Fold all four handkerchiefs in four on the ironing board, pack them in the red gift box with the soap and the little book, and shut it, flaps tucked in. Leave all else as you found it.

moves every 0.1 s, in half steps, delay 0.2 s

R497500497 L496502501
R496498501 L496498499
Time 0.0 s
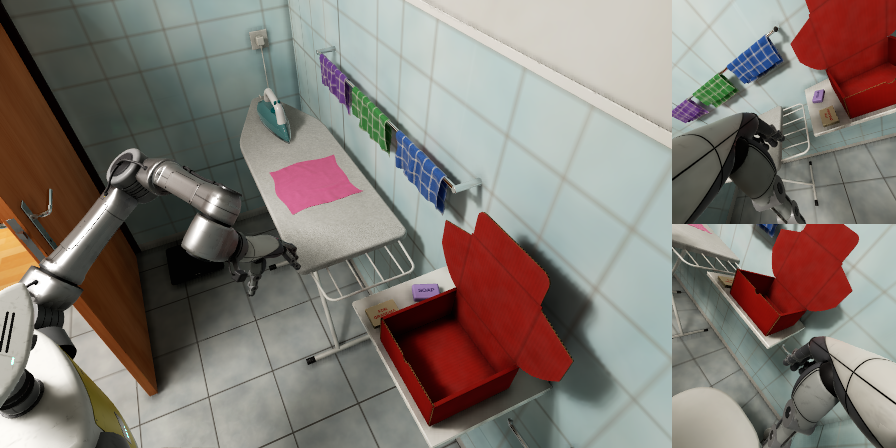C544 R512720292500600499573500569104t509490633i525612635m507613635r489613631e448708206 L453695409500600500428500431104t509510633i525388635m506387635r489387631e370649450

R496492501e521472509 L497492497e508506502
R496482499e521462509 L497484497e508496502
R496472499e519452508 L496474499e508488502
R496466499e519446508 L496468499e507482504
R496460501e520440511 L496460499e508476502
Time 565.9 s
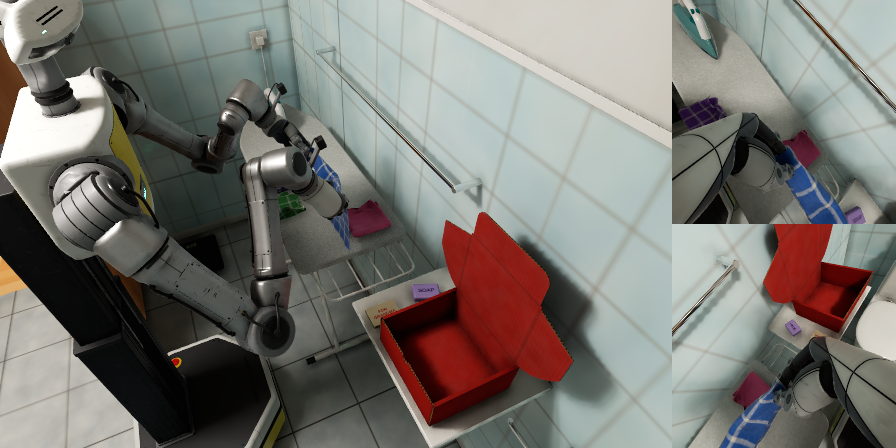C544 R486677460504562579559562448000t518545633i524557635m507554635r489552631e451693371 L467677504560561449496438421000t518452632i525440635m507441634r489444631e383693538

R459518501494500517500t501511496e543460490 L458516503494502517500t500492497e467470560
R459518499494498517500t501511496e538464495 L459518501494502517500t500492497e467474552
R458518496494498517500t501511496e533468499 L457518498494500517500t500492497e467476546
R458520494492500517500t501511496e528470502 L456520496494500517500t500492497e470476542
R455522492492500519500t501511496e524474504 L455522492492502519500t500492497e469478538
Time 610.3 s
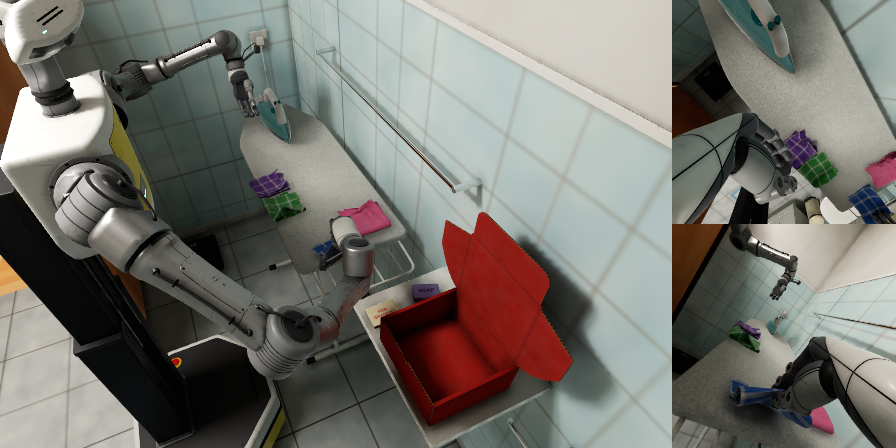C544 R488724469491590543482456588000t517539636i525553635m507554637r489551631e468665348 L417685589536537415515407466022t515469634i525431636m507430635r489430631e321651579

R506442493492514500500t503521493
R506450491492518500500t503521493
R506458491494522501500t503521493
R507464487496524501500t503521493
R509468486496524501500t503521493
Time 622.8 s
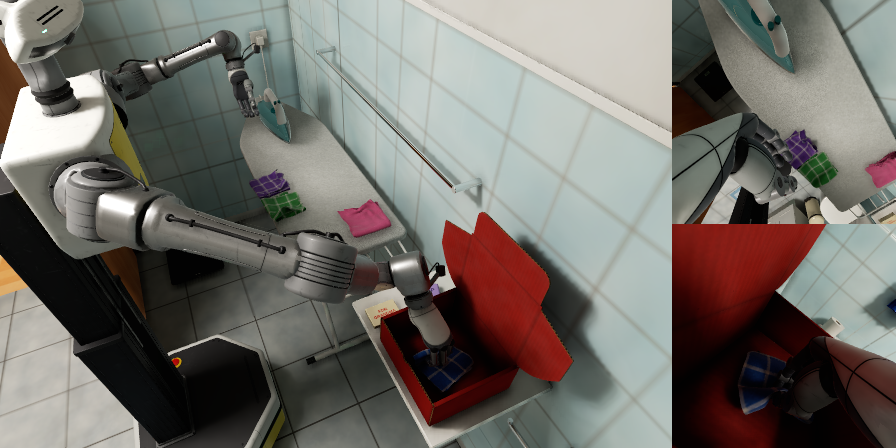C544 R548742385502600496543496410004t517541634i525563636m507560635r489560631e485634361 L417685589536538415515407466022t515469634i525431636m507430635r489430631e321650579

R499502498t499495500i500503500m500504500r500505500
Rt500498500i500501500m500501500r500501500
R499502498502502500500t499496500i500504500m500504500r500504500
Rt500499500i500501500m500502500r500501500
Rt499496500i500504500m500504500r500504500
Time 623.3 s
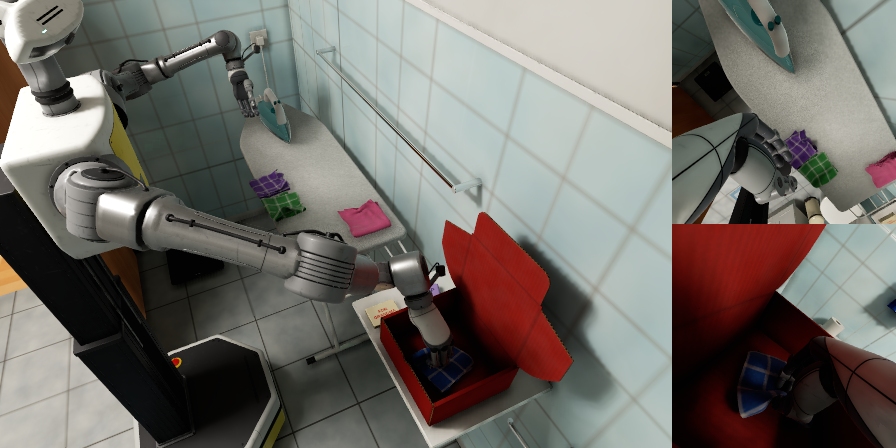C544 R548742385501600496543496410010t516537634i525564635m507563635r489564631e485634361 L417685589536538415515407466022t515469634i525431636m507430635r489430631e321650579

Rt500498500r500502500
Rt499496500i500504500m500504500r500504500
hold
Rt499496500i500503500m500504500r500504500
Rt499494500i500505500m500506500r500506500
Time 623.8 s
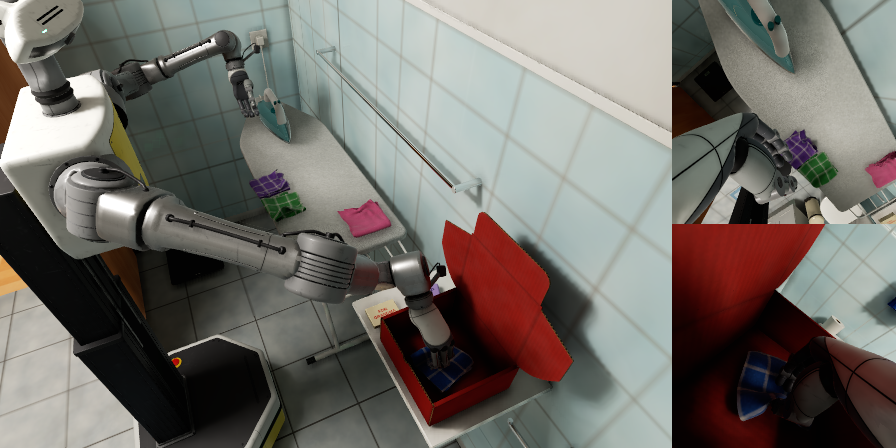C544 R548742385501600497542497409021t515532634i525570635m507569635r489570631e485634361 L417685589536538415515407466022t515469634i525431636m507430635r489430631e321650579

hold
hold
hold
hold
R496500499t500499500i500501500r500501500
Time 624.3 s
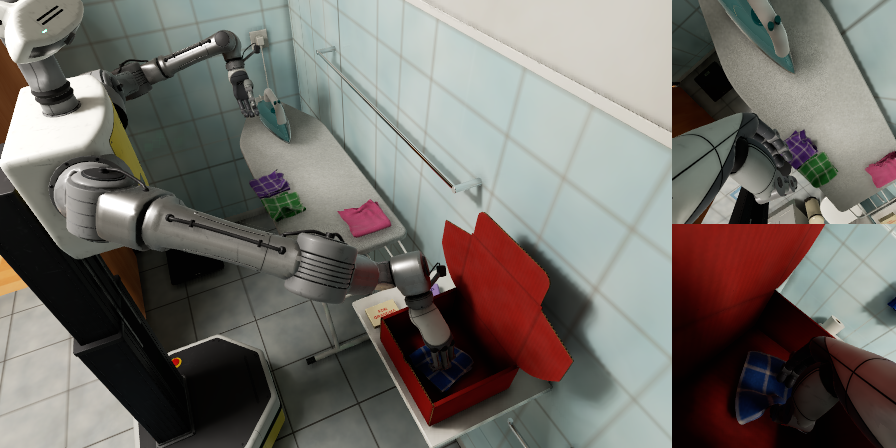C544 R548742385501600497542497409032t515526634i525574635m507575635r489576631e485634361 L417685589536538415515407466022t515469634i525431636m507430635r489430631e321650579

R496498501502500500500
R495490503504500501500t500499500i500502500m500501500r500501500
R494482507504500501500
R494470509504498501500t500499500m500502500r500501500
R495462505504498501500m500501500e507476512
R494452501502498500500t500498500i500502500m500502500r500502500e506468508
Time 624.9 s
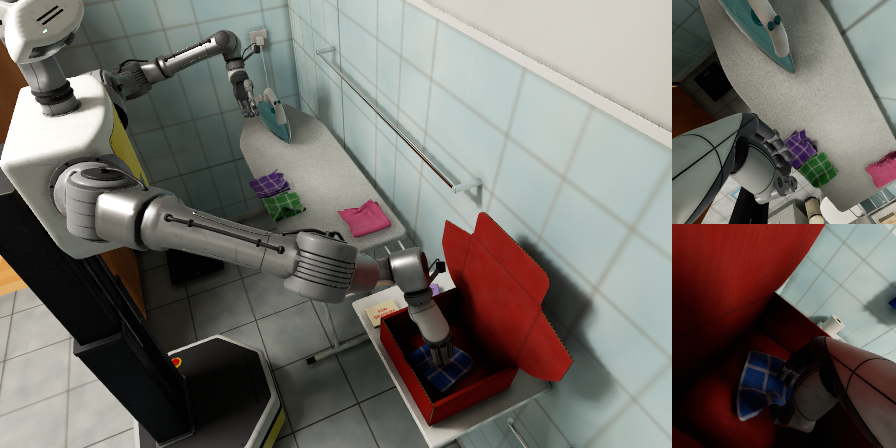C544 R547737387501600500543500410035t514525634i525577635m507577635r488577631e485631359 L417685589536537415515407466022t515469634i525431636m507430635r489430631e321650579

R494440499500496500500t500499500i500501500m500501500r500501500e505464503
R494436499500492500500t500497500i500502500m500502500r500502500e504460501
R494438499500488500500t500499500i500501500m500501500r500501500e504464501
R489440502498482500500t500497500i500503500m500502500r500503500
R486442509496478499500t500499500i500501500m500501500r500501500
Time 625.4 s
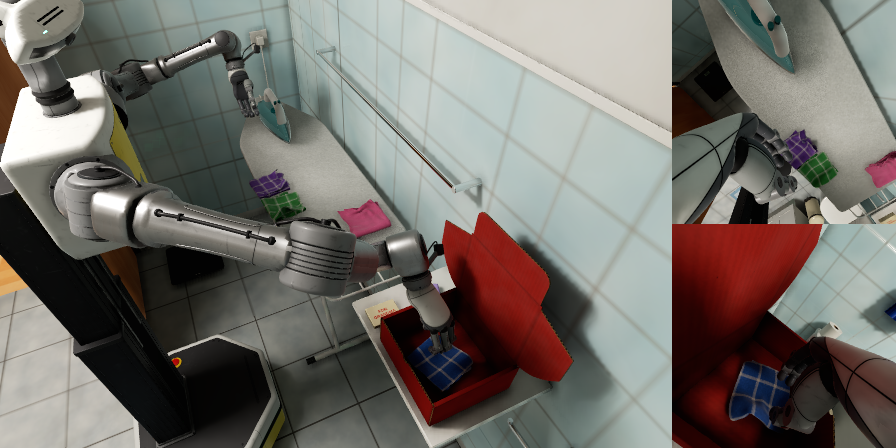C544 R545721388501600500549499413040t514523634i525579635m507579635r488580631e484618353 L417685589536537415515407466022t515469634i525431636m507430635r489430631e321651579

R483446512496478499500t500497500i500502500m500503500r500502500
R483452512496478499500t500499500i500500501m500501500r501500500
R485460511498482500500t500498500i500502500m500502500r500502500
R486468509498486500500
R488476506499490498500
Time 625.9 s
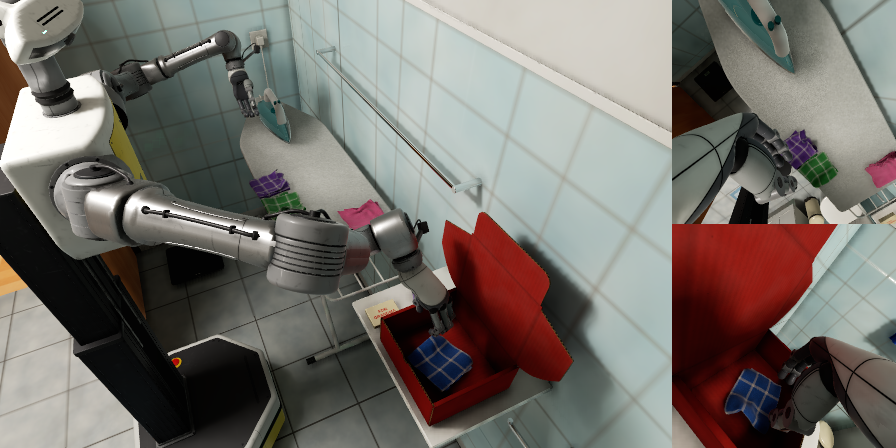C544 R541708392503600497565496424045t514520634i525581635m507582635r489582631e482609347 L417685589536537415515407466022t515469634i525431636m507430635r489430631e321651579

R491486504500492500500
hold
R499500498
hold
hold
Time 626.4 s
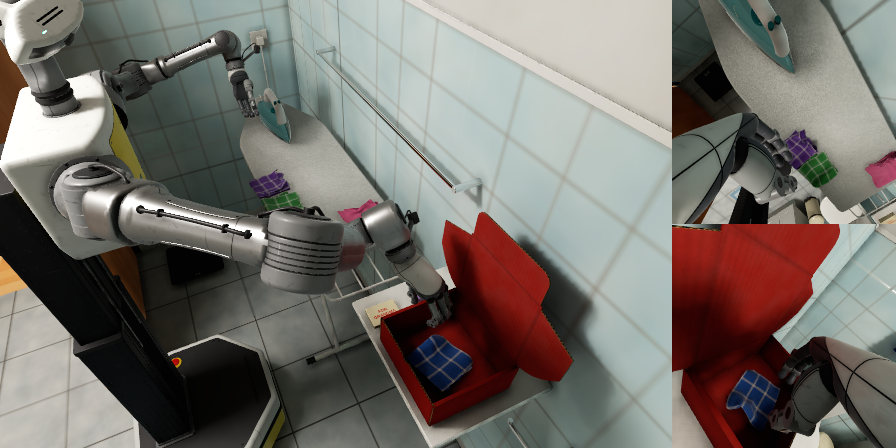C544 R540705393503600497568495427046t513520634i525582635m507582635r488583631e481607345 L417685589536537415515407466022t515469634i525431636m507430635r489430631e321651579

R496500499500498498500t500499500e513500532
R491498504499496498500e513500532
R483496512499494498500
R477496519500490500500t500499500i500501500m500501500r500501500
R469494528499486498500
R461492536499482498500t500499500i500501500r500501500
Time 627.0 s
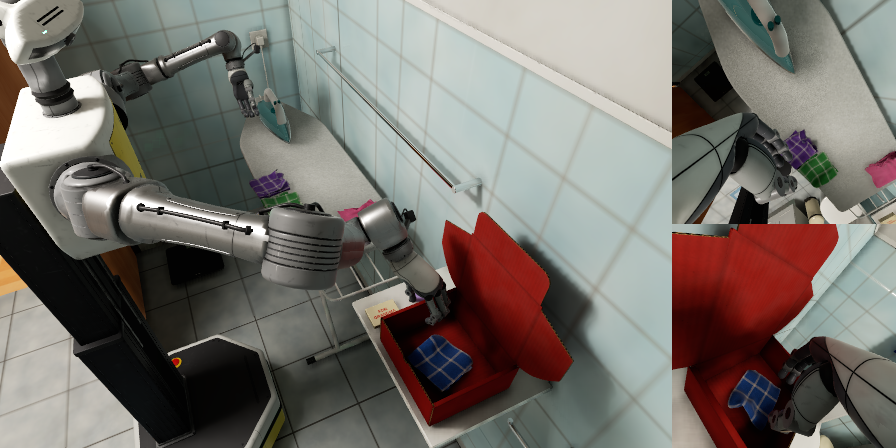C544 R538704395505600496570494429047t513519634i525582635m507583635r488583631e481606346 L417685589536537415515407466022t515469634i525431636m507430635r489430631e321651579

R453492544499478498500r500501500
R447492551497476495500t500499500i500501500m500501500r500501500e516502539
R439492558497472495500t500499500r500501500e518500545
R436494563497470495500t500498500i500502500m500502500r500502500e520502548
R434494565497470495500r500501500e520510554
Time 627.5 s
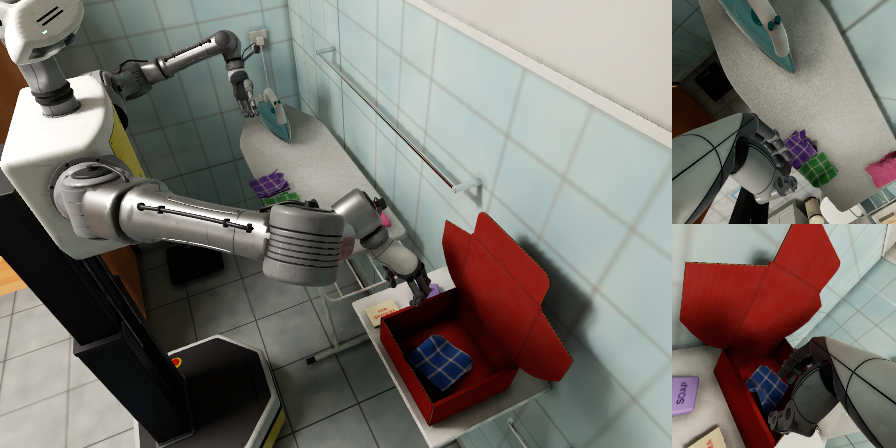C544 R526702407509599495582490444050t513518634i525584635m507584635r488584631e482605349 L417685589536538415515407466022t515469634i525431636m507430635r489430631e321651579

R434498565497470495500r500501500e521514560
R434498565497468495500e520516562
R434500565497468495500t500499500i500501500m500501500r500501500e521514569
R434502563499472496500e519516576
R434502563499474494500t500499500i500502500m500501500r500502500
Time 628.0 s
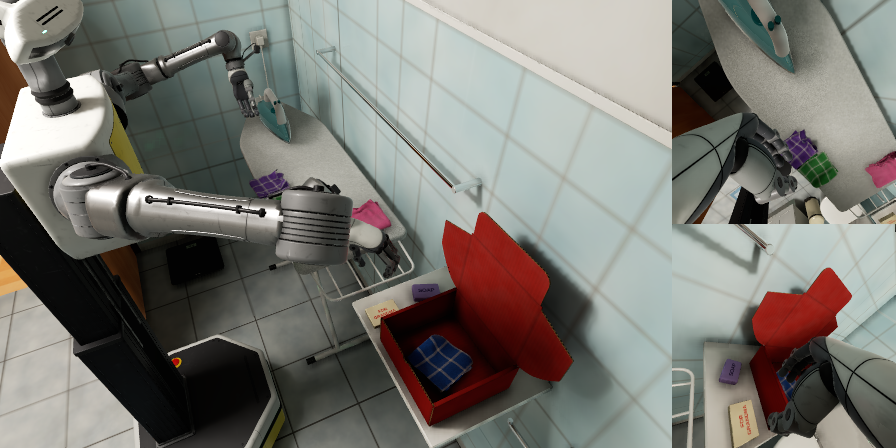C544 R509700425516599495594484470053t513516634i525585635m507586635r488586631e486607359 L417685589536538415515407466022t515469634i525431636m507430635r489430631e321650579

R432506562499476494500t500499500
R430508562501476494500t500499500m500501500e513530585
R430510562501478494500t500499500e512532591
R430512562502478492500t500499500m500501500r500501500e506536598
R430516564502478492500t500499500e501538601
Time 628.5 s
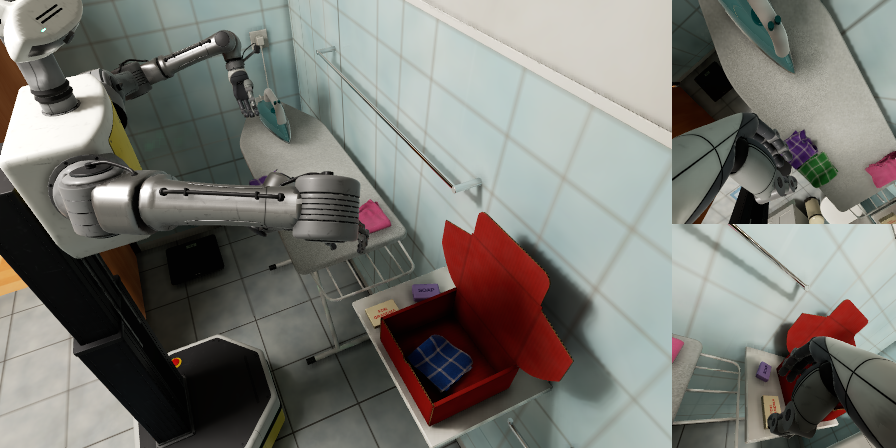C544 R492701443522597500597478493056t513515634i525587635m507587635r488588631e489614377 L417685589536538415515407466022t515469634i525431636m507430635r489430631e321650579

R430516564502478492500t500498500i500501500m500501500e495538601
R430518562502478492500e489540598
R431520560502476492500i500502500m499501500r500501500e484538597
R431524560502476492500e480538594
R432522562502478492500t500499500m500501500r500501500e474536595
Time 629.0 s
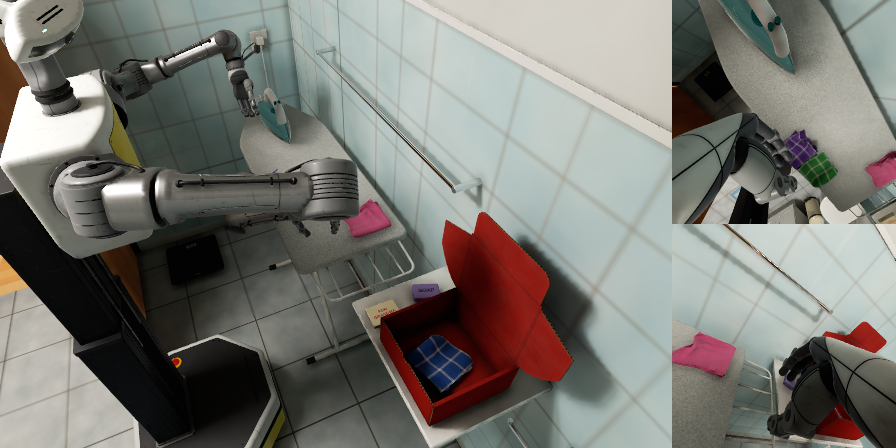C544 R472705462530595506594470514059t512513634i525588635m507588635r488589631e487624400 L417685589536537415515407466022t515469634i525431636m507430635r489430631e321650579

R435524561501478494500m500501500e468532591
R435524561501478494500t500499500i500501500m500502500r500501500e465530586
R436524561502478492500m500501500e464526582
R438526562502478492500t500499500m500501500r500502500e460530577
R441526560502478492500e462554551
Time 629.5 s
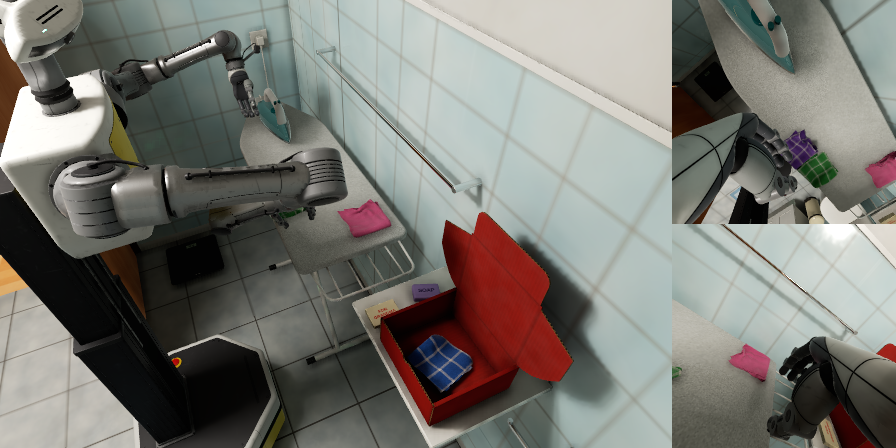C544 R455711480534593514587463532062t512512634i525590635m506590635r488590631e480633421 L417685589536538415515407466022t515469634i525431636m507430635r489430631e321651579

R441528560502478492500e462574530
R442532563504482491500
R441534566509488490500
R438538572509490490500e435554559
R438546574508490492500e430578537
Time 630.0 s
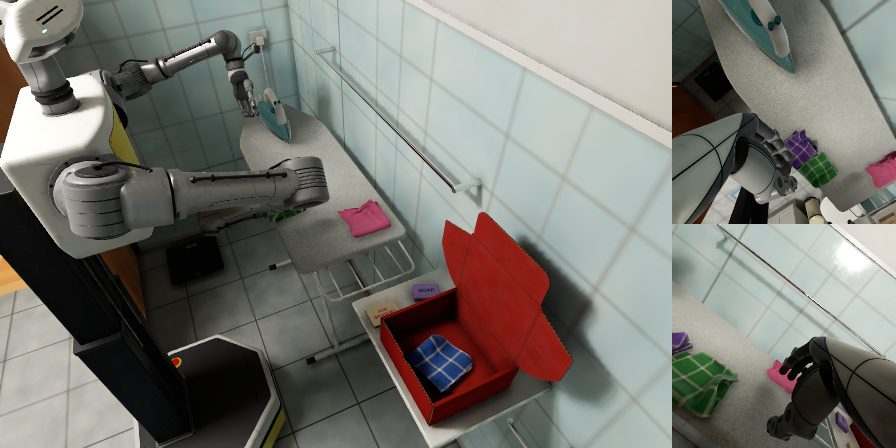C544 R441718496539590521578456544062t512512634i525590635m506590635r488592631e468649434 L417685588536538415515407466022t515469634i525431636m507430635r489430631e321650579

R442550571509490490500e429594514
R453554561509490490500e428596502
R462556547508490492500e433584495
R474554533508492492500e441570490
R487552522508494492500e452558487
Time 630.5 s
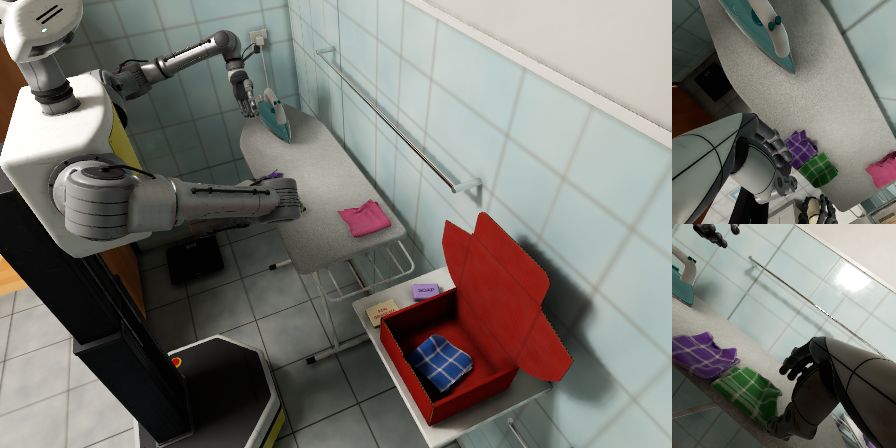C544 R426730516545585529570447547062t512511634i525590635m506590635r488592631e450671437 L417685589536538415515407466022t515469634i525431636m507430635r489430631e321650579

R497550512508496494500e459550484
R507546506506496493500e465542484
R509538504505498495500e469534484
R508528500e474526488
R507518497502500499500e481518492
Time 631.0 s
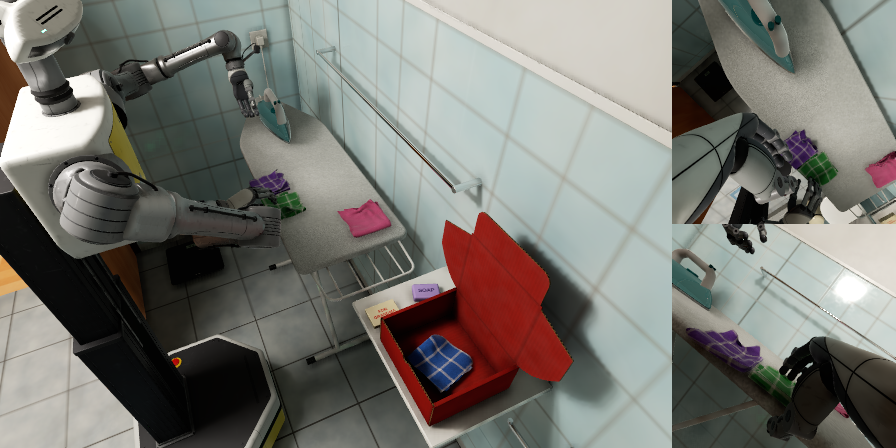C544 R425743522550579536564439547062t512511634i525590635m506590635r488592631e440684432 L417685589536538415515407466022t515469634i525431636m507430635r489430631e322651579

hold
R501504496
hold
hold
hold
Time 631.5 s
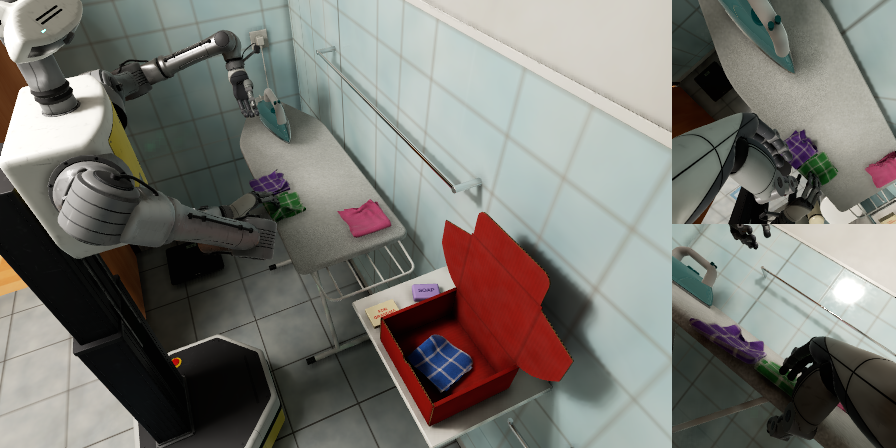C544 R426745522550579536564438546062t512511634i525590635m506590635r488592631e438687430 L417685589536537415515407466022t515469634i525431636m507430635r489430631e322651579

R500500498e493502504
R504500499e489506502
R508500502e490506500
R511498505e492504500
R513498505e491504502
R515498506500498500500e493504503
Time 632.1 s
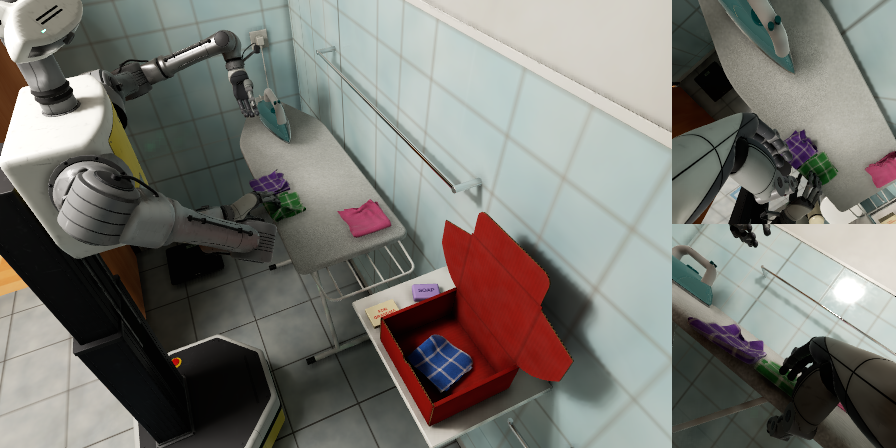C544 R427745523550579536564438546062t512511634i525590635m506590635r488592631e438689428 L417685589536538415515407466022t515469634i525431636m507430635r489430631e322651579

R513496507e493502503
R511494505t500501500i500499500r500498500e491502504
R507488504m500499500e491502504
R504482501t500502500i500498500e493504503
R500480498500500500500t500502500r500497500e496504501
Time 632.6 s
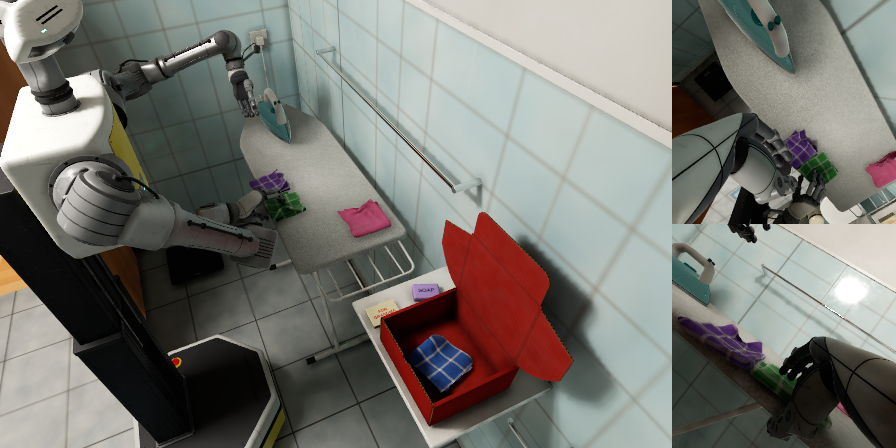C544 R431744525550579536563439547062t512512634i525590635m506590635r488591631e438690426 L417685589536537415515407466022t515469634i525431636m507430635r489430631e321650579

R501482496500500502500t500506500i500496500m500499500r500495500e494504501
R501486496500500502500t500502500m500497500r500497500e492504500
R499488496500500502500t501504500i500495500m500495500r500496500e489504502
R501490496t500499500i500496500m500495500r500496500e489504502
R503492497498500501500t500499500i500495500m500495500r500495500e489504502
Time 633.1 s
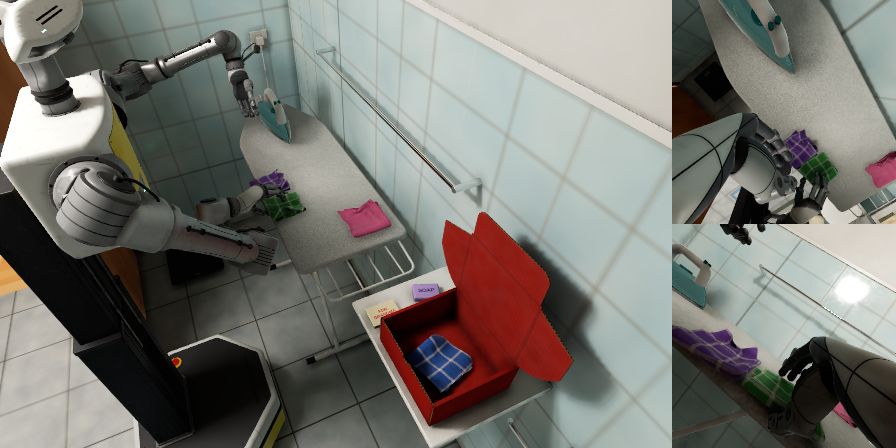C544 R431739525548580535565440547054t513515634i525585635m506587635r488585631e438692422 L417685589536537415515407466022t515469634i525431636m507430635r489430631e322651579

R505494497i500496500m500495500r500496500e489506504
R505494497500500502500i500496500m500495500r500496500e491504504
R505496497500500502500i500496500m500495500r500496500e492500506
R505498497500500502500i500496500m500495500r500495500
R505500497500500502500i500496500m500495500r500496500
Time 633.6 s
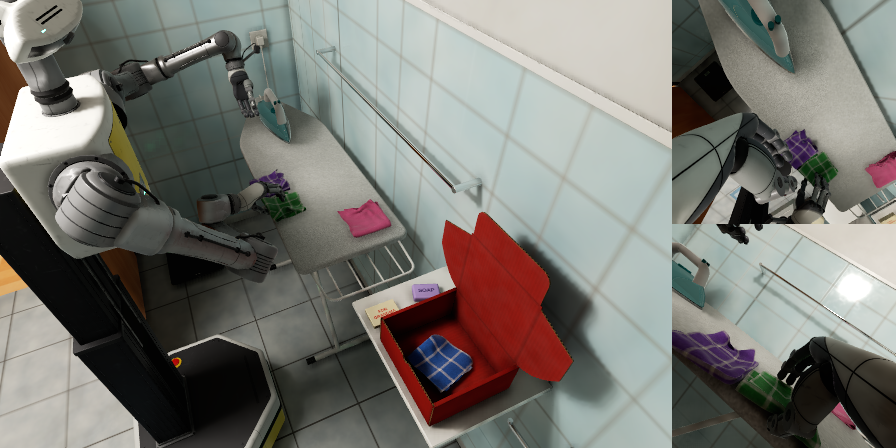C544 R432738525547581534566442548049t512513634i525578635m506579635r488579631e437694420 L417685589536537415515407466022t515469634i525431636m507430635r489430631e322650579

R505498497498500501500i500496500m500495500r500496500
R505498497497500503500i500497500m500495500r500496500
R505498497497500503500i500496500m500495500r500495500
R503498497497500503500m500496500r500496500
R503498497497500503500i500496500m500496500r500496500
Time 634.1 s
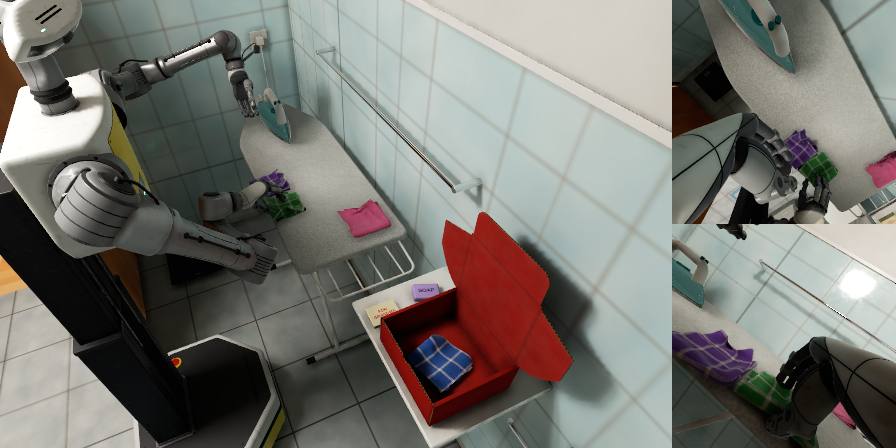C544 R433737525544584532567445549043t512513634i525572635m506571635r488572631e438694419 L417685589536537415515407466022t515469634i525431636m507430635r489430631e322650579

R503498495497498503500i500496500m500496500r500496500
R501498494497498503500i500496500m500496500r500495500
R499498494497500503500i500496500m500496500r500496500
Ri500496500m500496500r500496500
R497498495500500502500i500496500m500496500r500497500
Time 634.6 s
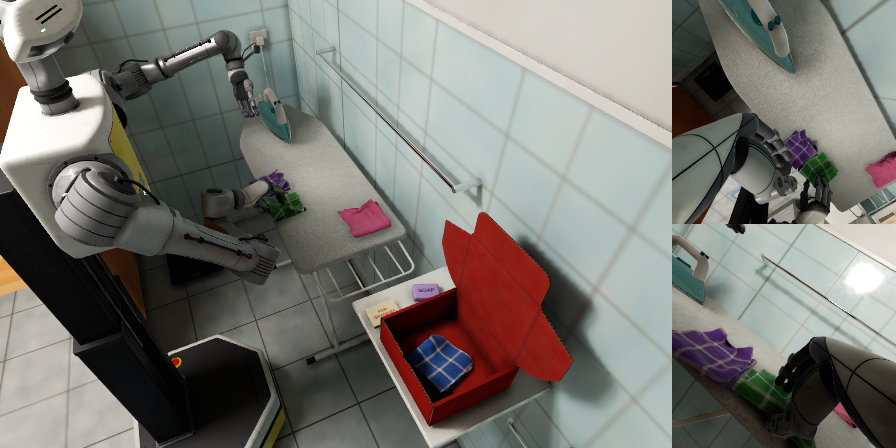C544 R434737525541586530569449551035t513514634i525565635m506564635r488564631e439693418 L417685589536537415515407466022t515469634i525431636m507430635r489430631e322650579

R497498495500500502500i500496500m500496500r500496500
R499498496498500501500i500496500m500495500r500495500
R497498495498500501500i500496500m500495500r500495500
Ri500496500m500495500r500495500
Ri500495500m500495500r500495500
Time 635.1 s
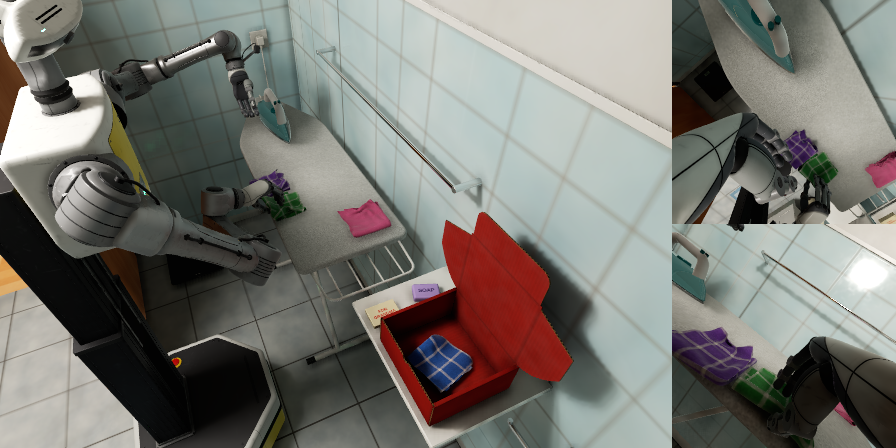C544 R434737524539587528570451552027t513514634i525559635m506557635r488557631e439693418 L417685589536537415515407466022t515469634i525431636m507430635r489430631e321650579

Ri500495500m500495500r500495500
Ri500495500
Rt502511499i499498499m500499499
Rt502517499i498496499m500498499
Rt501509500i500499500m501500500
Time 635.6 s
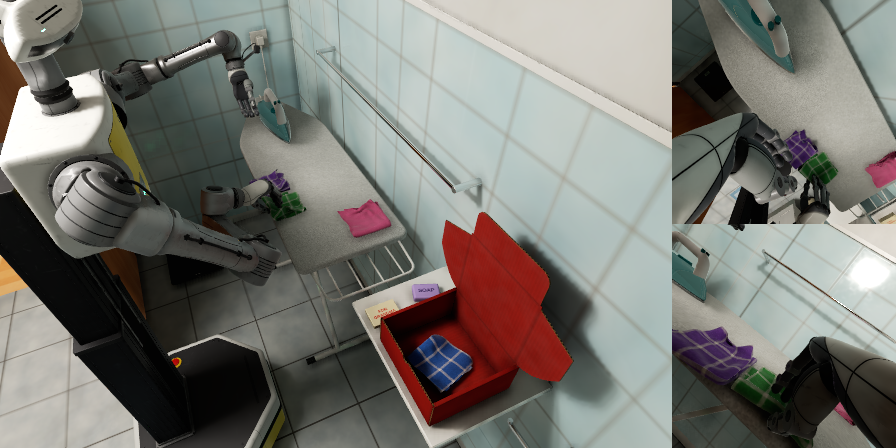C544 R434737524539587528570452552021t513515634i525553635m506551636r488551631e439693418 L417685589536537415515407466022t515469634i525431636m507430635r489430631e321650579

Rt501506501
Rt501505500m500501500
Rt501508500
Rt501508500
Rt501507500
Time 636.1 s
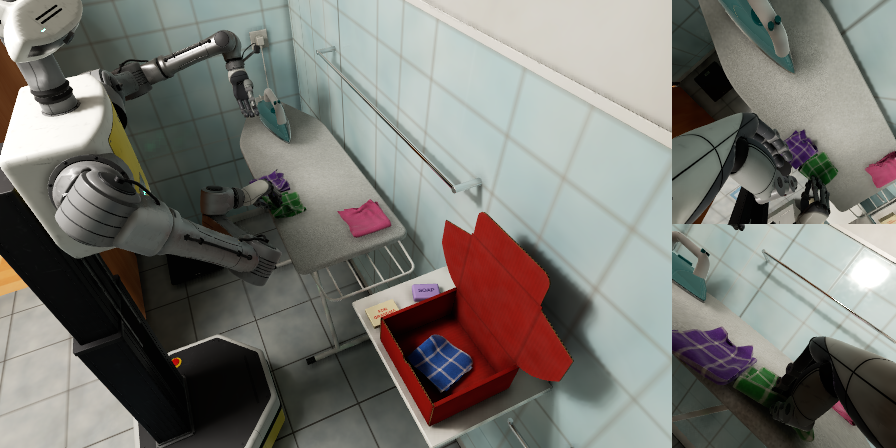C544 R434737524539587528570452552002t515532634i524549634m507551635r488551631e439693418 L417685589536537415515407466022t515469634i525431636m507430635r489430631e321650579

Rt501507500
Rt501508500
Rt501506499i500499500
Rt501511497i499496499m500496499
Rt502517494i498493497m499494497
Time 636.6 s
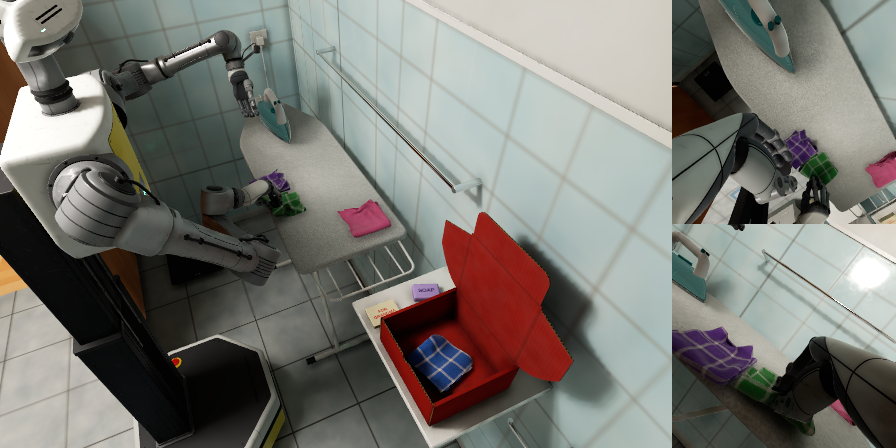C544 R434737524539587528570452552000t516536636i525552635m507553636r488551631e439693418 L417685589536537415515407466022t515469634i525431636m507430635r489430631e321650579

Rt502518494i497492497
Rt502519494
Rt502519494i498493497m500494497
Rt502519494
Rt502518494
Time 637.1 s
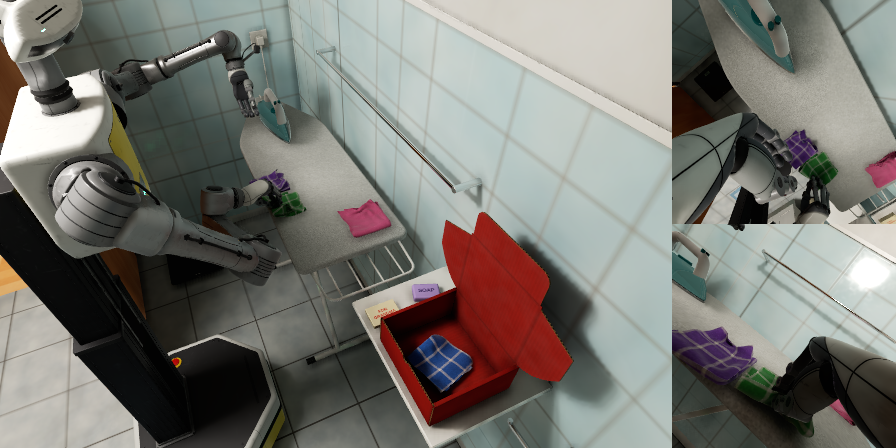C544 R434737524539587528570451552000t516536635i525551635m507553636r488551631e439693418 L417685589536537415515407466022t515469634i525431636m507430635r489430631e321650579

Rt502518494
Rt502518494
Rt502518494
Rt502518494
Rt502518494
Rt502518494
Rt502518494
Rt502518494
R499494496t502518494
R499488496500500502500t502518494
R501476494t502518494
R501466494499500504500t502518494e513486515
R504454493497500503500t502518494
R506446491497500505500t502518494
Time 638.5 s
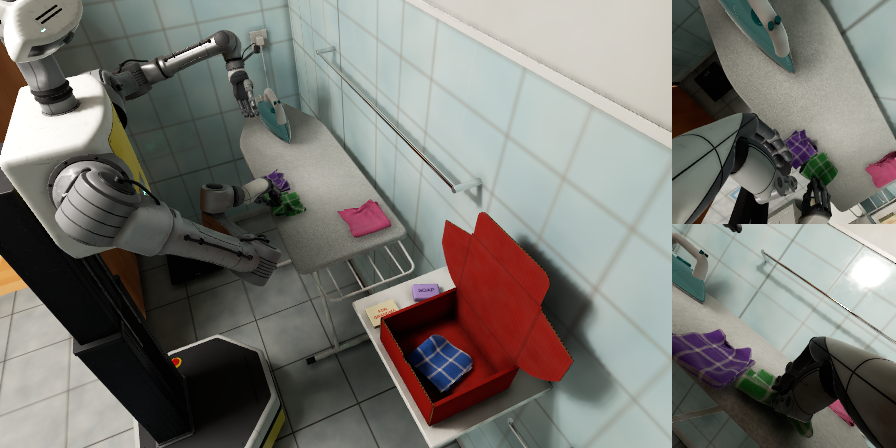C544 R434732524538588528571453552000t516536635i525551635m507553636r488551631e441692418 L417685589536537415515407466022t515469634i525431636m507430635r489430631e321651579

R509442490497502505500t502518494
R511440488494506507500t502518494e512480519
R513440487494506507500t502518494e513478522
R516444485494506507500t502518494e512482519
R519454482497508505500t502518494e509486514
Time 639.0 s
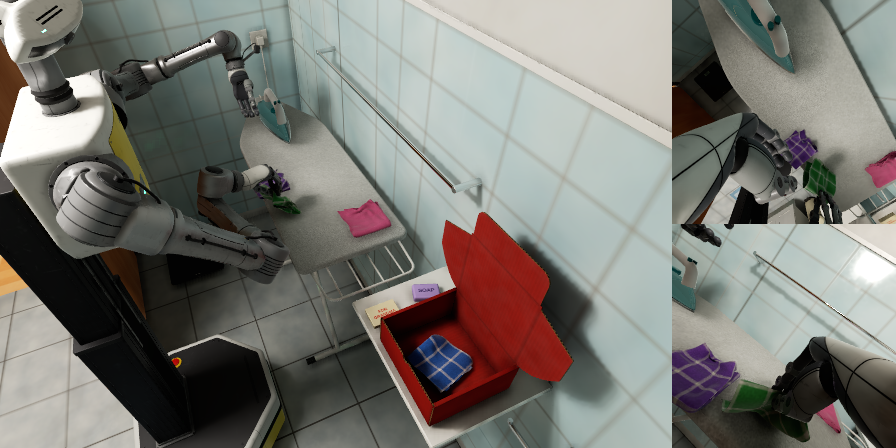C544 R436718522533591524575459552000t516536635i525551635m507553636r488551631e446689418 L417685589536537415515407466022t515469634i525431636m507430635r489430631e321650579

R520464478497508505500t502518494
R520468474497510503500t502518494
R521470470498512501500t502518494
R524472467498512501500t502518494
R527474463498512501500t502518494
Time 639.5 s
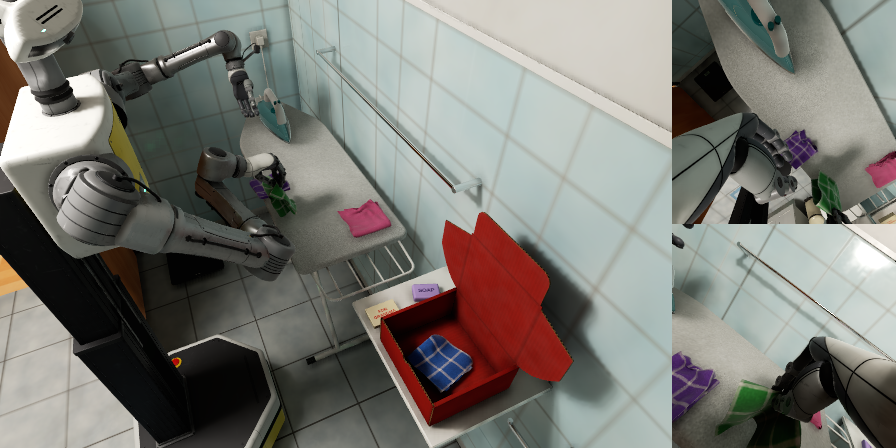C544 R442707516530594519581465547000t516536635i525551635m507553636r488551631e448687417 L417685589536537415515407466022t515469634i525431636m507430635r489430631e321650579

R530476460497510503500t502518494e515490495
R533478456497510503500t502518494e518490492
R534478452500512502500t502518494e517492488
R535482447500512502500t502518494e514494483
R537486445498512501500t502518494e516496477
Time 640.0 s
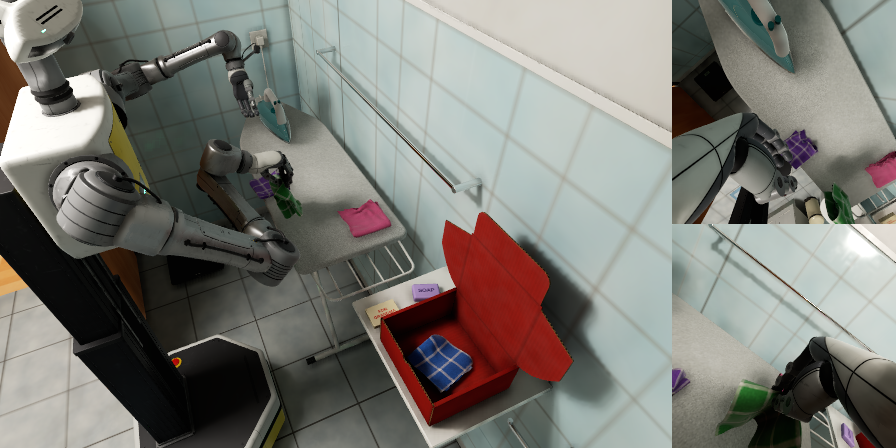C544 R451700505529595514586468539000t516536635i525551635m507553636r488551631e452687411 L417685589536537415515407466022t515469634i525431636m507430635r489430631e321651579

R537490445497510503500t502518494e514496476
R535494449498510501500t502518494e513496478
R526496457498508501500t502518494e510496484
R517498469t502518494e506496493
R511500480500504500500t502518494e504494501
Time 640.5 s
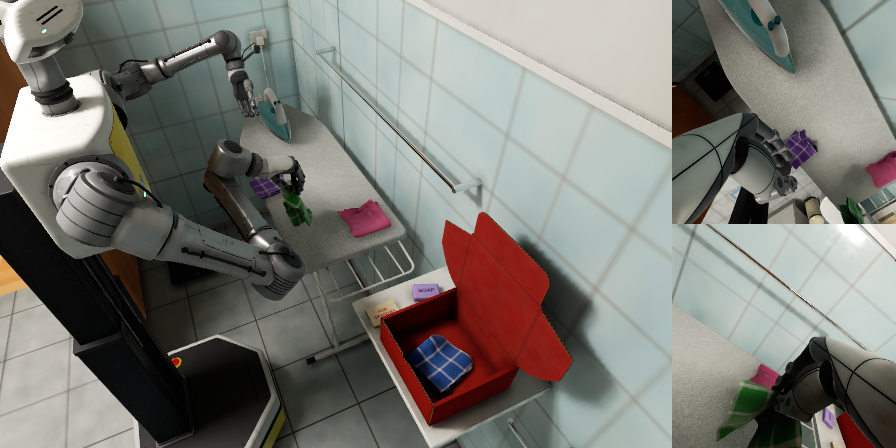C544 R460698492527596510590471531000t516536635i525551635m507553636r488551631e456687401 L417685589536537415515407466022t515469634i525431636m507430635r489430631e321651579

Rt502518494
Rt502518494
Rt502518494
R499500496t502518494
Rt502518494
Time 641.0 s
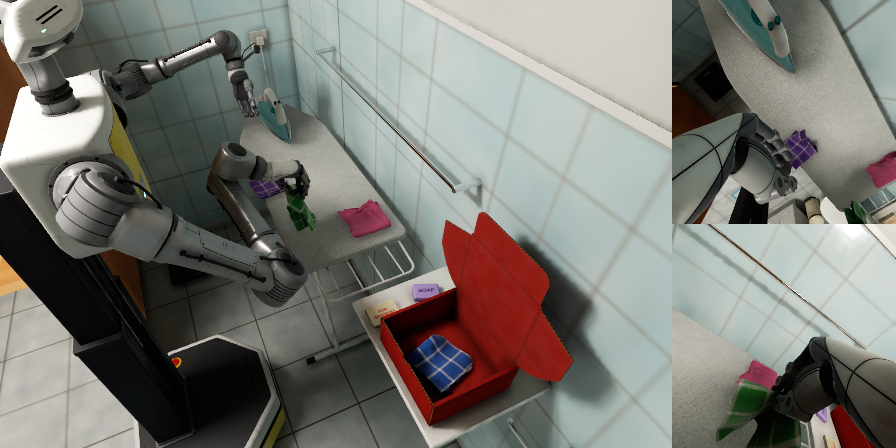C544 R462698490527596510591471530000t516536635i525551635m507553636r488551631e456687399 L417685589536537415515407466022t515469634i525431636m507430635r489430631e321650579

Rt502518494
Rt502518494
Rt502518494
Rt502518494
Rt502518494
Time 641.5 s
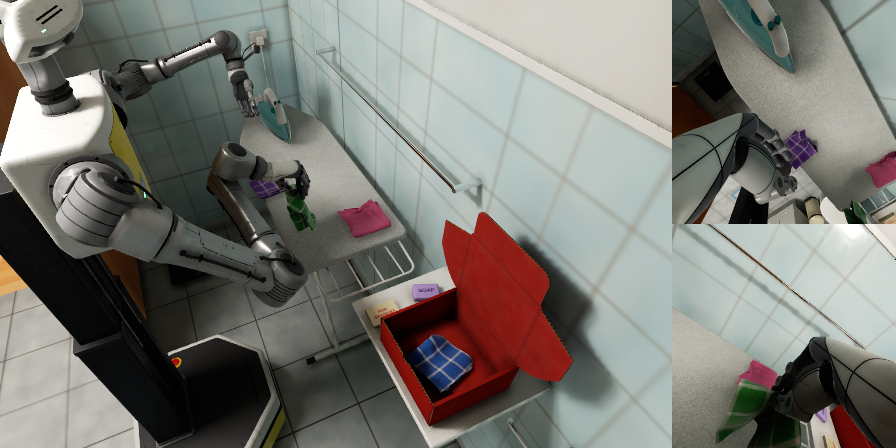C544 R462698490527596510591471530000t516536635i525551635m507553636r488551631e457687399 L417685589536537415515407466022t515469634i525431636m507430635r489430631e321650579

Rt502518494
Rt502518494
Rt502518494
R501500494t502518494
R504498491500502500500t502518494
R508496485t502518494
R513496480500504500500t502518494
R518494474500506500500t502518494
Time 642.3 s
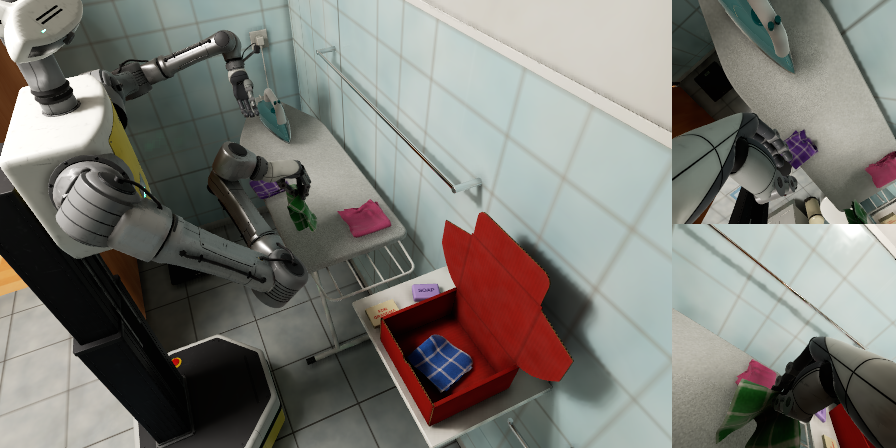C544 R464697488527596509591471529000t516536635i525551635m507553636r488551631e457687398 L417685589536537415515407466022t515469634i525431636m507430635r489430631e321650579

R524492467500508500500t502518494
R530490460500510500500t502518494
R536488453500512500500t502518494e514490485
R541488446500514500500t502518494e517486479
R546486443500514500500t502518494e511492478
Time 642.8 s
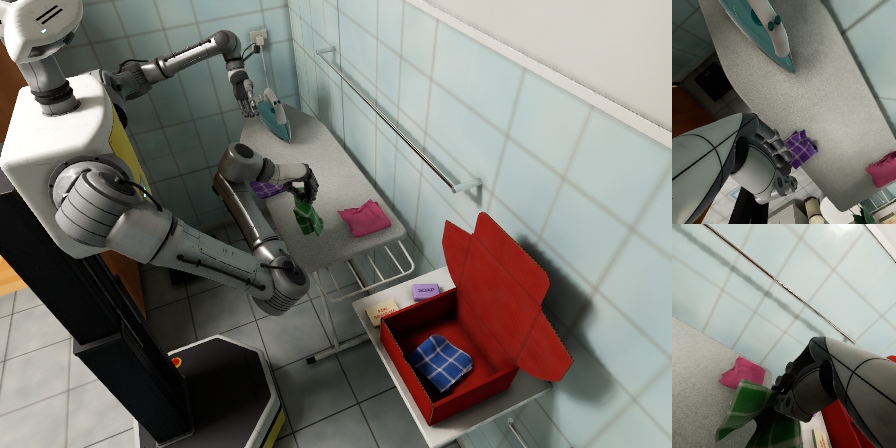C544 R472694479528596507594471521000t516536635i525551635m507553636r488551631e459686391 L417685589536537415515407466022t515469634i525431636m507430635r489430631e321651579

R547486439498514501500t502518494e492508480
R548486437498516501500t502518494e479520483
R548486437500516500500t502518494e481518485
R548488437500516498500t502518494e487512485
R548490437500516500500t502518494e495506486
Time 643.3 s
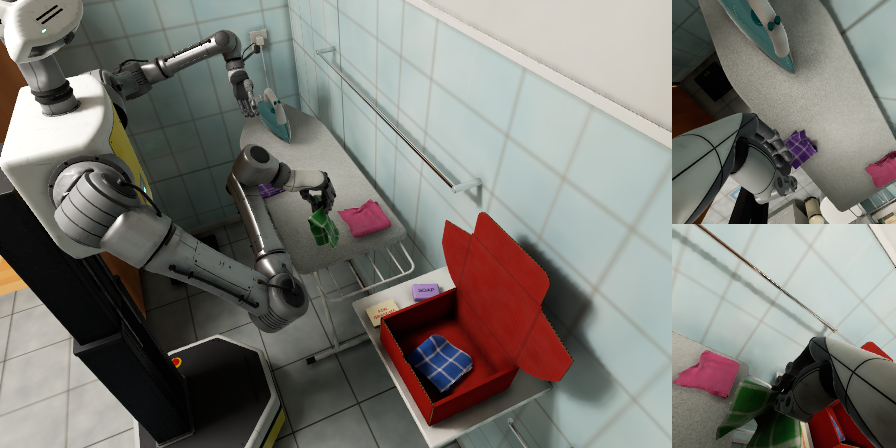C544 R484691465527596503596473509000t516536635i525551635m507553636r488551631e456689381 L417685589536537415515407466022t515469634i525431636m507430635r489430631e321650579

R548490437498516500500t502518494e502498484
R548492437498516500500t502518494e508492483
R548492437500516500500t502518494e511488480
R548494437500516500500t502518494e513486480
R548492435500516500500t502518494
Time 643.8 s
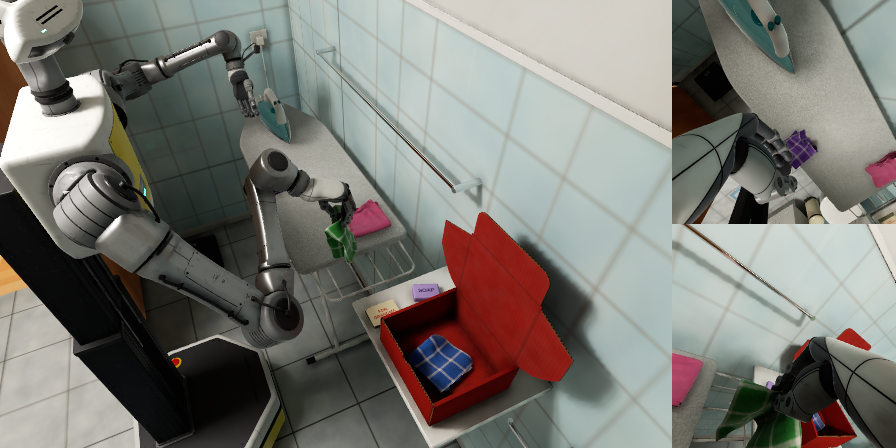C544 R497688449526597499596474496000t516536635i525551635m507553636r488551631e455689371 L417685589536537415515407466022t515469634i525431636m507430635r489430631e321651579

R548494435498516500500t502518494
R548498437498514500500t502518494
R548498437500516500500t502518495
R546500435500518500500t502518495e512484484
R548500435499518498500t502518494e514482485
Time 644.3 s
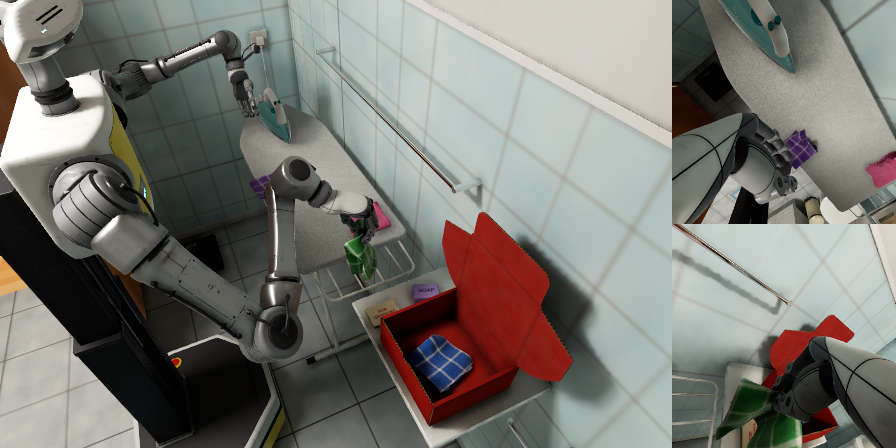C544 R510687433525597495595475482000t516537635i525551635m507553636r488551631e456687361 L417685589536537415515407466022t515469634i525431636m507430635r489430631e321650579

R548500435499520498500t502518494e513484489
R548502433500520498500t502518494e512486494
R548502433500520498500t502518494e512486494
R548500433499520498500t502518494e515486499
R550500434499520498500t502518494e516484502
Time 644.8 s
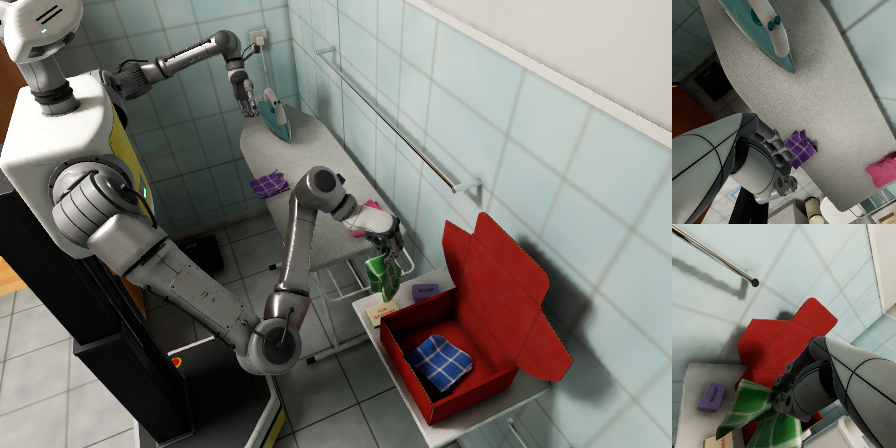C544 R523687416524597490590474466000t516537635i525551635m507553636r488551631e456683353 L417685589536537415515407466022t515469634i525431636m507430635r489430631e321651579

R550502434499520498500t502518494e516484502
R548502433499522498500t502518494e518484504
R546502433499522498500t502518494e519484506
R546502435500520498500t502518494
R544502434500520498500t502518494
